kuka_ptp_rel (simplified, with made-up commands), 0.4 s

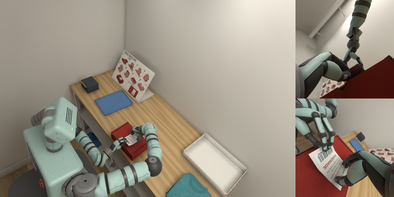R joints 93 42 -90 81 138 -53 -38, 524 -12 889, 0 0 -100, -6 100 0, 37, tips 13 15 104, 18 64 105, 4 64 105. L joints 37 15 -76 105 68 113 -121, 443 -14 896, 93 -3 -37, -37 -19 -91, 0, tips 13 -34 104, 17 -43 105, 3 -46 104. Torso joints 219. Base. Camera 14 -565 2012, 51 49 -70, 76 -64 11

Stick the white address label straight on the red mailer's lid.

R: PTP_REL {A1 -0.72, A2 0.39, A3 -0.48, A4 1.81, A5 -1.75, A6 1.76, A7 0.51}
R: GRIP(36.9)
R: SET_thumb({thumb_x 0.5, thumb_y -1.1, thumb_z 0.5})
L: PTP_REL {A1 0.11, A2 0.03, A3 0.01, A4 -0.12, A5 0.18, A6 -0.01, A7 0.12}
